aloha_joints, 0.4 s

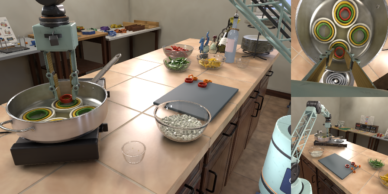R joints 56 45 64 0 72 83, 559 -790 149, 0 0 -100, 66 -75 0, 46. Torso joints 54. Base. Camera 1004 -106 493, -73 -53 -43, -59 81 0
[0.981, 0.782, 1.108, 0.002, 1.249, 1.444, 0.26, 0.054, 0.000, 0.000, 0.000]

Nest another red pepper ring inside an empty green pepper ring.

[0.980, 0.784, 1.123, 0.001, 1.234, 1.446, 0.23, 0.054, 0.000, 0.000, 0.000]
